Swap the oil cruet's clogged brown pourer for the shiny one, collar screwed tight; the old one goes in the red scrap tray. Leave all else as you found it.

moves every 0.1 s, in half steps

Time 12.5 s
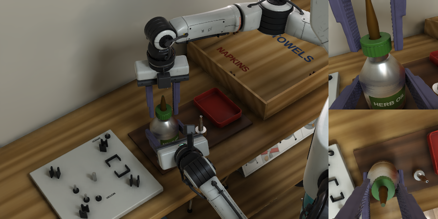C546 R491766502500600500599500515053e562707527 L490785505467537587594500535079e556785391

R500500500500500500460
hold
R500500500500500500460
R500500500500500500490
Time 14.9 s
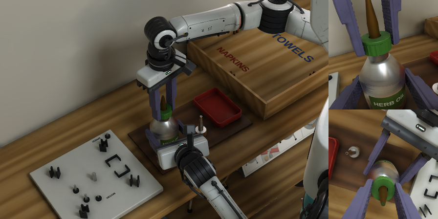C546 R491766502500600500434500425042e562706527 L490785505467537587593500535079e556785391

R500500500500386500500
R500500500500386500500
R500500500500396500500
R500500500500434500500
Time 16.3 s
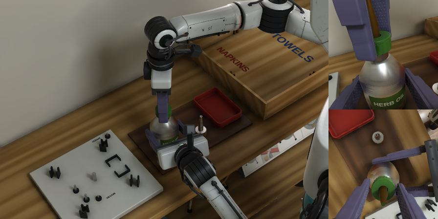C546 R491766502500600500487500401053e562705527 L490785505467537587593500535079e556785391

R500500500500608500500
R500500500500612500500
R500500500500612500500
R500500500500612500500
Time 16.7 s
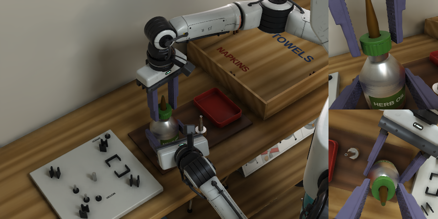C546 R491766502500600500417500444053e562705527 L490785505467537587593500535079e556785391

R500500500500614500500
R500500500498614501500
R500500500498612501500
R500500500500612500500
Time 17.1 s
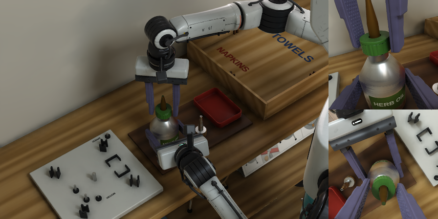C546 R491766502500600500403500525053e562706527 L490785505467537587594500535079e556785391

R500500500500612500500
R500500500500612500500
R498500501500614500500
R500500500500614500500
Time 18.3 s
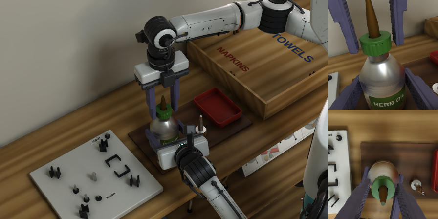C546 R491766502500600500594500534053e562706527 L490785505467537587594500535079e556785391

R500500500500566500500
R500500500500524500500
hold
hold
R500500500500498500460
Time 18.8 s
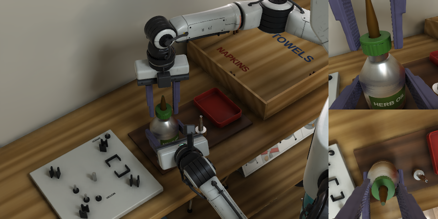C546 R491766502500600500599500514053e562706527 L490785505467537587594500535079e556785391

R500500500500498500460
R500500500500500500460
R500500500500500500460
R500500500500492500490
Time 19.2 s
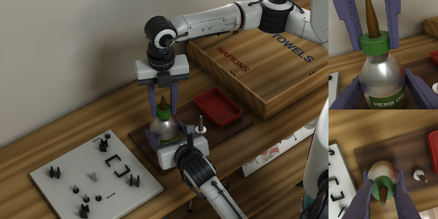C546 R491766502500600500599500515042e562706527 L490785505467537587594500535079e556785391

R500500500500452500490
R500500500500410500490
R500500500500392500500
R500500500500388500500
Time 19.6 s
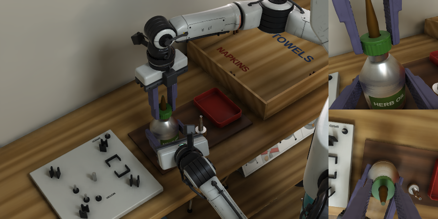C546 R491766502500600500576500565042e562706527 L490785505467537587594500535079e556785391

R500500500500388500500
R500500500500388500500
R500500500501386502500
R500500500501386502500
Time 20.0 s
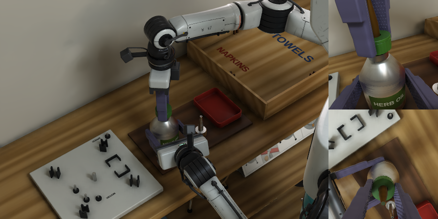C546 R491766502500600500501500600042e562705527 L490785505467537587594500535079e556785391

R500500500500388500500
R500500500500388500500
R500500500500386500500
R500500500500386500500
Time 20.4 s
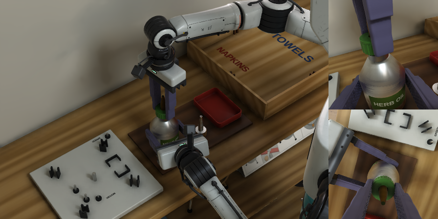C546 R491765502500600500426500567042e562705527 L490785505467537587593500535079e556785391

R500500500500388500500
R500500500500388500500
R500500500500386500500
R500500500500386500500
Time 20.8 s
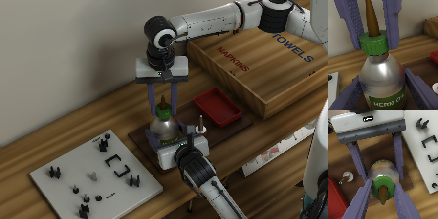C546 R491765502500600500401500488042e562705527 L490785505467537587593500536079e556785391

R500500500500388500500
R500500500500388500500
R500500500500386500500
R500500500500386500500
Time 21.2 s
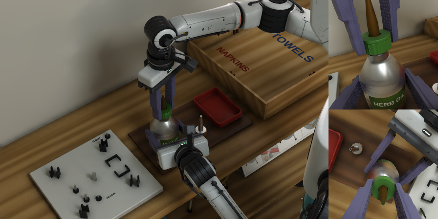C546 R491765502500600500444500417042e562705527 L490785505467537587593500536079e556785391

R500500500500388500500
R500500500500396500500
R500500500500434500500
R500500500500476500500
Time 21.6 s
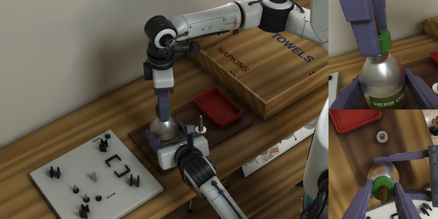C546 R491765502500600500510500400042e562705527 L490785505467537587593500536079e556785391

hold
hold
R500500500500500500511
hold
hold
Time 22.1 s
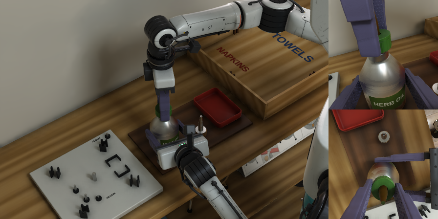C546 R491765502500600500512500401053e562705527 L490785505467537587593500535079e556785391

hold
R500500500500508500500
R500500500500548500500
R500500500500590500500
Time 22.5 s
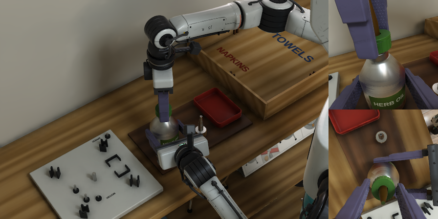C546 R491765502500600500497500400053e562705527 L490785505467537587593500535079e556785391

R500500500500608500500
R500500500500612500500
R500500500498614501500
R500500500498614501500
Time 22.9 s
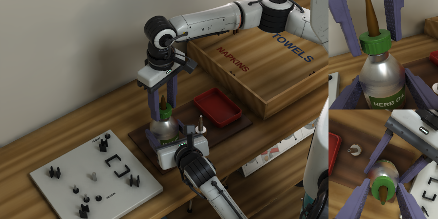C546 R491765502500600500424500435053e562705527 L490785505467537587593500535079e556785391

R500500500500612500500
R500500500500612500500
R500500500500612500500
R500500500498612501500
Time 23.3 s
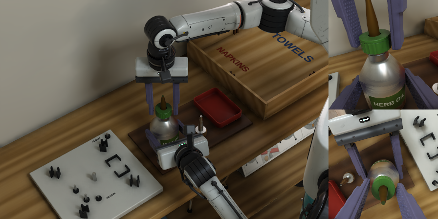C546 R491765502500600500401500514053e562705527 L490785505467537587594500535079e556785391

R500500500500614500500
R500500500500614500500
R500500500500612500500
R500500500498612501500
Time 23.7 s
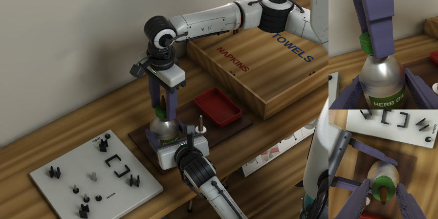C546 R491765502500600500446500584053e562705527 L490785505467537587594500535079e556785391

R500500500500612500500
R500500500500612500500
R500500500500614500500
R500500500500614500500
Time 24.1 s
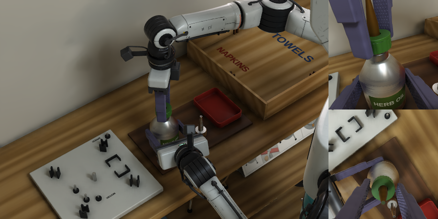C546 R491765502500600500528500596053e562705527 L490785505467537587594500535079e556785391

R500500500500612500500e500508500
R500500500500612500500 Le501496497
R500502500500612500500
R500502500500606500500
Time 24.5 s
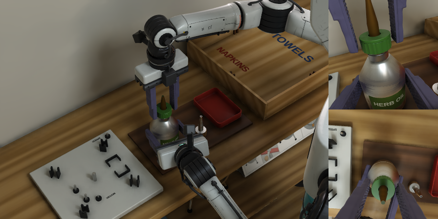C546 R491765502500600500590500543053e562705527 L490785505467537587594500535079e556784390

R500502500500566500500
hold
R500498500500502500500
R500500500500500500500
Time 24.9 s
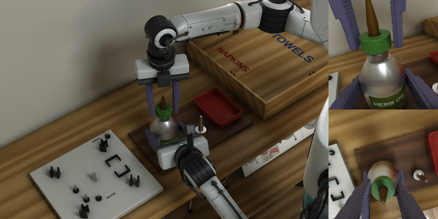C546 R491765502500600500599500515053e562706527 L490785505467537587594500535079e556784390

R500500500
R500500500500500500460
R500500500500500500460
R500500500500500500460
hold
R500500500500500500460
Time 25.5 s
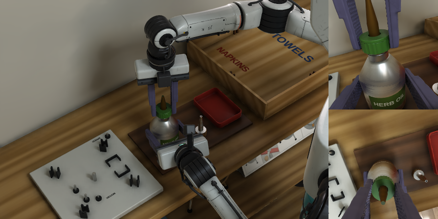C546 R491765502500600500599500515042e562706527 L490785505467537587594500535079e556784390

R500500500500500500490
R500500500500492500490
R500500500500452500490
R500500500500410500500
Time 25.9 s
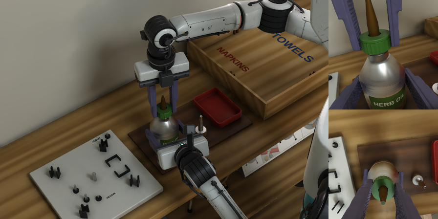C546 R491765502500600500592500538042e562706527 L490785505467537587594500535079e556784390

R500500500500392500500
R500500500500388500500
R500500500500388500500
R500500500500388500500
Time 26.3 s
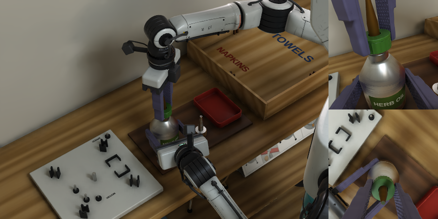C546 R491765502500600500533500594042e562705527 L490785505467537587594500535079e556784390

R500500500500386500500
R500500500500386500500
R500500500500388500500
R500500500500388500500
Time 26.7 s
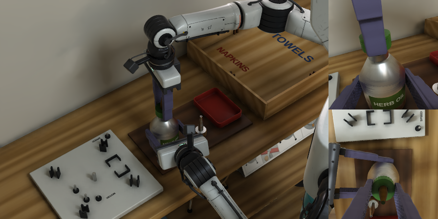C546 R491765502500600500451500587042e562705527 L490785505467537587594500535079e556784390

R500500500500386500500
R500500500500386500500
R500500500500388500500
R500500500500388500500
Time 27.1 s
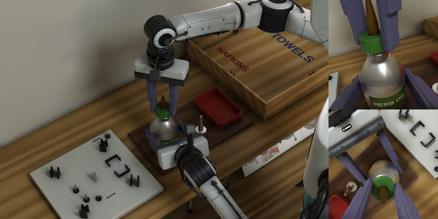C546 R491765502500600500402500521042e562705527 L490785505467537587594500535079e556784390

R500500500500386500500
R500500500500386500500
R500500500500388500500
R500500500500388500500
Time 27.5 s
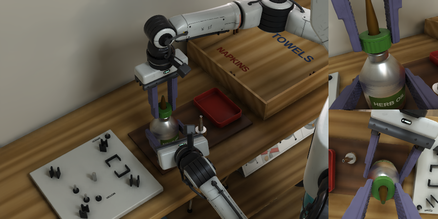C546 R491765502500600500420500440042e562705527 L490785505467537587594500535079e556784390

R500500500500386500500
R500500500500386500500
R500500500500388500500
R500498500500396500500
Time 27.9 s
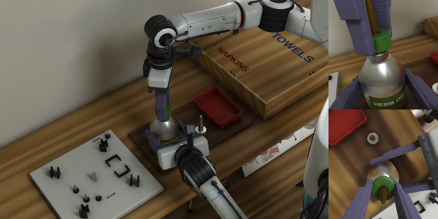C546 R491765502500600500492500400042e562705527 L490785505467537587594500535079e556784390

R500494500500434500500
R500490500
R500492500
R500496500500500500500
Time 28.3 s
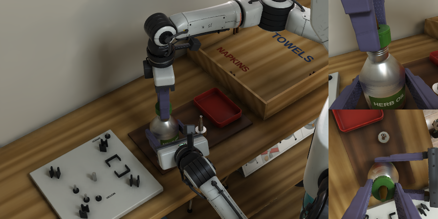C546 R491763502500600500511500401042e562704527 L490785505467537587594500535079e556784390

hold
hold
R500474500500512500500
R500448500500524500500
R500428500500534500500
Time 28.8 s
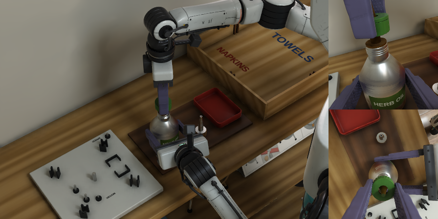C546 R491758502500600500503500400042e562701526 L490785505467537587594500535079e556784390

R502424506500540500500
R511438534502548499500
R519462564502556499500
R524496583499558498500
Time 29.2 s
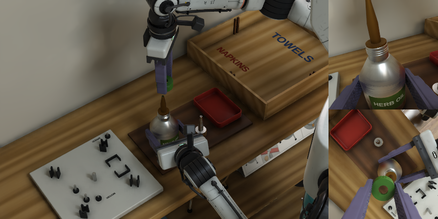C546 R493745509500600501467501406042e564694528 L490785505467537587594500535079e556784390

R525526584500556500500
R521558568500554500500
R515582543500554500500
R506596520500554500500
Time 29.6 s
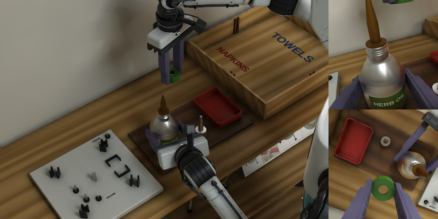C546 R498756523500600500431500427042e570700537 L490785505467537587594500535079e556784390

R502600506500550500500
R501600502500548500500
R500600500501544502500
R500598500501528502500
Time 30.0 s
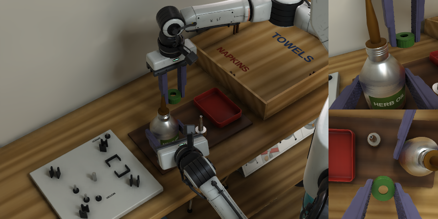C546 R498778524501600500410501457042e571711539 L490785505467537587594500535079e556784390

R500594500
R500574500
R500550500
R500524500
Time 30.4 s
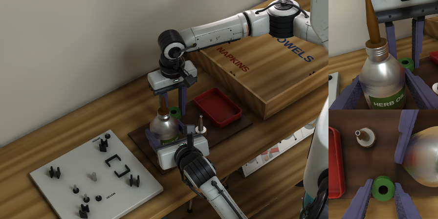C546 R498794524500600500408500461042e571719538 L490785505467537587594500535079e556784390

hold
R500500500
hold
R500500500500502500511
hold
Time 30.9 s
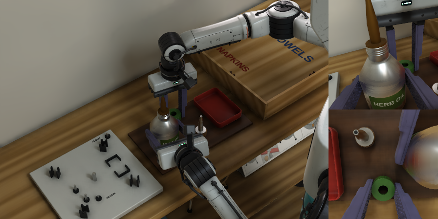C546 R498795524500600500408500461042e571719538 L490785505467537587594500535079e556784390

R500500500500500500500
hold
hold
hold
R500496500
